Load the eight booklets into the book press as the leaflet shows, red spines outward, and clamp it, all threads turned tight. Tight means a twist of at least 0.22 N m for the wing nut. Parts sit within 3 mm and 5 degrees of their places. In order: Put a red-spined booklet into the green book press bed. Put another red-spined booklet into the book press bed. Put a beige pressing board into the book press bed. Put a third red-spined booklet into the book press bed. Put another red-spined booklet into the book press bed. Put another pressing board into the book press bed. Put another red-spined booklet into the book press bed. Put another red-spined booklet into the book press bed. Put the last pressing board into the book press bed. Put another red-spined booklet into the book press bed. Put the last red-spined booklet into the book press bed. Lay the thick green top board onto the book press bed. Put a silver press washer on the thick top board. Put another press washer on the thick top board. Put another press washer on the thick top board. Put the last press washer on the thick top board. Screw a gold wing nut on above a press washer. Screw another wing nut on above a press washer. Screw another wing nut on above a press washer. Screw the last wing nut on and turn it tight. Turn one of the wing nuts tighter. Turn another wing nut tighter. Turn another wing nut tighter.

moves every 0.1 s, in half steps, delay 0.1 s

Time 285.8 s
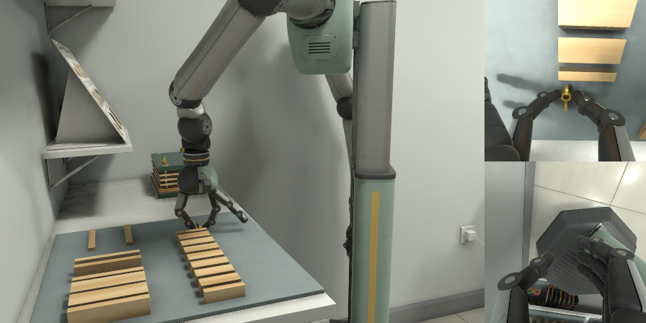C512 R609683632500600500556500417032t500475645i523523646m500524647r477523646e602538652 L473589485499600500404499474013t500518646i523398629m500487647r477397629e511466447

Lt500488495i500506505m500515493r500505504
Lt500485494m500518491r500506505
L506500502i500506505r500506505
L506496502i500506505r500506505
L504486501i500507505r500506505
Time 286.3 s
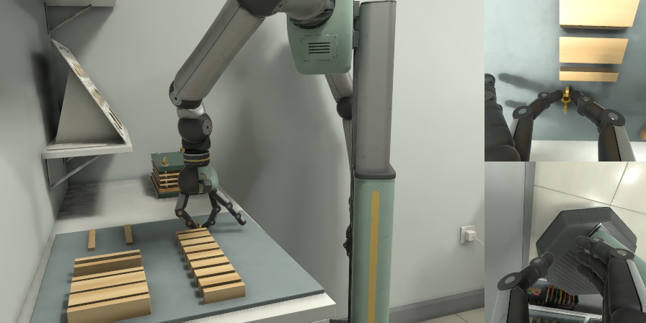C512 R609683632500600500556500417032t500475645i523523646m500524647r477523646e602538652 L473589486499600500403499474008t500516645i523404634m500489646r477404635e511466447

L502472501t500491497i500507505m500511496r500507505
L499452504t500495498i500507504m500507498r500507504
L499432509i500506504r500503502
L492424529498506499500t500494498i500505503m500509496r500503502
L481428558498510499500t500493497i500505503m500511495r500505503
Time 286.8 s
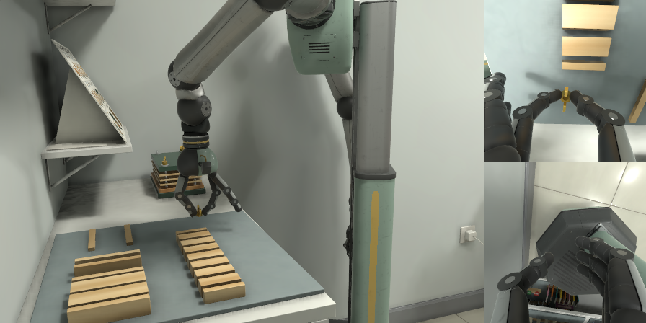C512 R609683633500600500556500417032t500475645i523523646m500524647r477523646e602538652 L473577487500600500403500474010t500515645i523413641m500488647r477412640e517464445

L468436587500514500500t500491497i500503501m500513494r500503502
L460444609500520500500t500490496i500502501m500515493r500502501
L455450623498522499500t500491497i500502501m500513495r500501500
L456456625498522499500t500495498i500503501m500508497
L456460625501522498500i500502501r500501500
